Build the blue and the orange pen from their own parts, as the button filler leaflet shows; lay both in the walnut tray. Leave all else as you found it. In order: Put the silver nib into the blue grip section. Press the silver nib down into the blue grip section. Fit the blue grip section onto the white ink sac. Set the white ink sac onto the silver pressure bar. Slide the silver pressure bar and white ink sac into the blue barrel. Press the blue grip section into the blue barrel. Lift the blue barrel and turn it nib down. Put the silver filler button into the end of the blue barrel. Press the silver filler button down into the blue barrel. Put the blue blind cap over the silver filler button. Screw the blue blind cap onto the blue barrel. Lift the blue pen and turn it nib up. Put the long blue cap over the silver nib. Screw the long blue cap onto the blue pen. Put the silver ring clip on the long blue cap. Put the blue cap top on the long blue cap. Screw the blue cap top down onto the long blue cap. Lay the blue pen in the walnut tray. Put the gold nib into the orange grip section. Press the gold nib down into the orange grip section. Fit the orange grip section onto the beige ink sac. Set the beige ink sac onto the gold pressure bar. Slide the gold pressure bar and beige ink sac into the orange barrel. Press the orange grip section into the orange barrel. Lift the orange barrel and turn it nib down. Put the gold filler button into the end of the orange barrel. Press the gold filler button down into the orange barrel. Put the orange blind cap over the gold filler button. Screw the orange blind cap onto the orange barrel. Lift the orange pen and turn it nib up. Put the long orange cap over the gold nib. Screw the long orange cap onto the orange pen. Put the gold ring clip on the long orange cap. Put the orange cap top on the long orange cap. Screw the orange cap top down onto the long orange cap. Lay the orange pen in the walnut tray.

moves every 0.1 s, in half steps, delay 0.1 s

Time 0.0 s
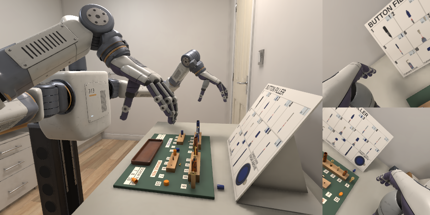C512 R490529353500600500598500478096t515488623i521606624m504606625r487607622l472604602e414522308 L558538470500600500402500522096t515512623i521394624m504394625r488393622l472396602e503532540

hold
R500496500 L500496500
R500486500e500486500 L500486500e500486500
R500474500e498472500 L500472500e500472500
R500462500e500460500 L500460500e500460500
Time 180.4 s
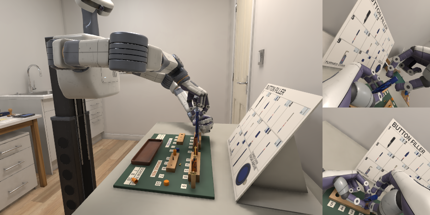C512 R535547441498600500597502476018t515530624i523563625m506563626r490541563l478539559e478492372 L536560442442500419419499558009t516465624i525441625m505441625r490457556l478458551e511517553

R500500500502410498500r500500502
R500500500504408499500e461492460
R500498498504416499500
R502498498502450498500
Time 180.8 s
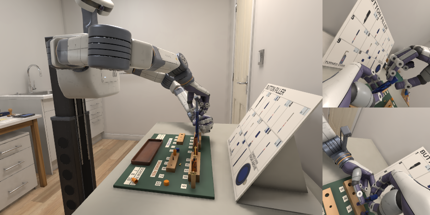C512 R535547441498600500591502541018t515530624i523563625m506563626r490541565l479539560e469491362 L536560442442500419419499558009t515465624i525441625m505441625r490457556l478458551e511517553

hold
hold
hold
hold
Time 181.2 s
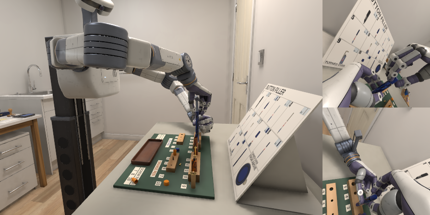C512 R535547441499600500585501553018t515530624i523563625m506563626r490541565l479539560e467490360 L536560442442500419419499558009t515465624i525441625m505441625r490457556l478458551e511517553

hold
R498502500
R498502500500498502500
hold
R500500500500500500500
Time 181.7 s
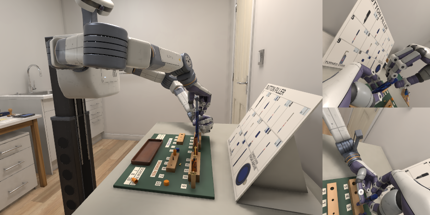C512 R535547440498600500584502554018t515530624i523563625m506563626r490541565l479539560e467490360 L536560442442500419419499558009t515465624i525441625m505441625r490457556l478458551e511517553

hold
hold
R500500500500490500500
R502498500500476500500
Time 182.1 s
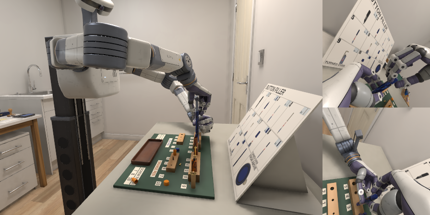C512 R535547441498600500584501554018t515530624i523563625m506563626r490541565l479539560e467490360 L536560442442500419419499558009t515465624i525441625m505441625r490457556l478458551e511517553

R502498500500458500500
R500500500500438500500
R500502500502426500500 Li497510496m500510495
R502500500502416500500
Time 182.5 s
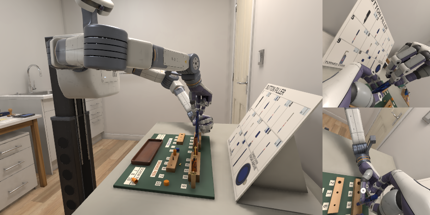C512 R535547440498600499560502580018t515530624i523563625m506563626r490541565l479539560e467491360 L536560442442500419419499558009t515465624i525441625m505441625r490457556l478458551e511517553

R502500500502408500500
R500500502502400500500
R500500502502392500500
R500500502502388500500
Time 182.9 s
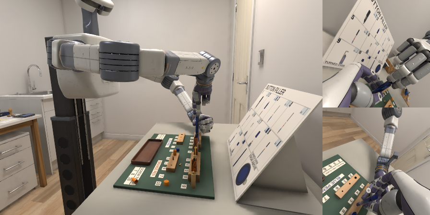C512 R535547440498600500497500600018t515530624i523563625m506563626r490541565l479539560e473497367 L536560442442500419419499558009t515465624i524441625m506441625r490457556l478458551e511517553

R500500500502386500500
R500500500500386500500e558486601
R502500500500386498500
R502498500500408500500
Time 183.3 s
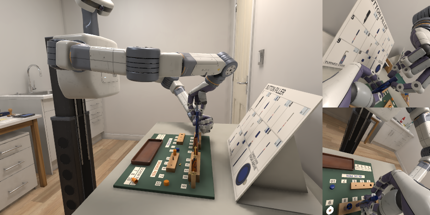C512 R535547441498600501425498566018t515530624i523563625m506563626r490541565l479539560e486498386 L536560442442500419419499558009t515465624i524441625m506441625r490457556l478458551e511517553

R500498500498450500500
R500500498498484500500
hold
R500502498498500500500t500505500i500496500m500494499
